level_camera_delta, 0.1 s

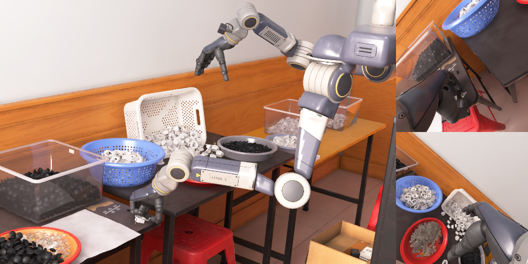R 69 352 1921, 0 100 0, -81 0 59, 96, tips 15 -12 123, 21 106 124, 4 106 125, -13 107 122, -28 104 102. L -100 719 1525, -2 100 1, 81 2 -59, 12, tips 18 -28 106, 18 -66 107, 6 -43 74, -10 -40 66, -21 -39 60. Camera 717, 2 28 96, 100 -7 0

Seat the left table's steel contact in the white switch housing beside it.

R500500500500500500500 L498501500500500500501t500500500i500500500m500500500r500500500l500500500
